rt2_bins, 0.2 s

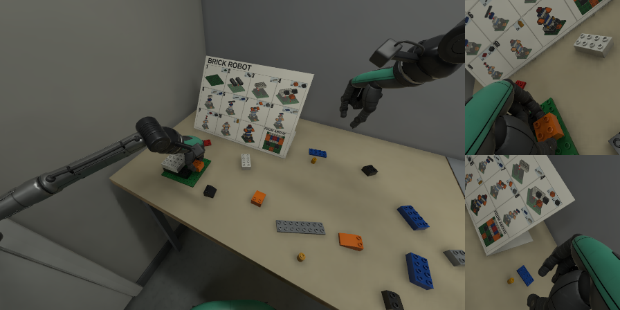R 488 -307 243, 0 -1 -100, 100 10 0, 15, tips 15 25 125, 15 68 125, 6 44 75, -10 40 67, -22 39 60. L 526 100 45, -1 -1 -100, -90 44 0, 14, tips 15 -27 124, 15 -68 125, 6 -45 63, -10 -43 56, -22 -42 51. Base. Head -2 40. Camera 124 -3 485, 71 -3 -71, -4 -100 0

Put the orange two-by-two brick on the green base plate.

0 128 128 128 128 128 128 213 128 128 128 128 128 128 128 128 128 128 128 128 128 128 128 129 128 128 127 127 128 255 128 128 128 128 128 128 128 128 128 128 128 128 128 128 128 128 128 128 128 128
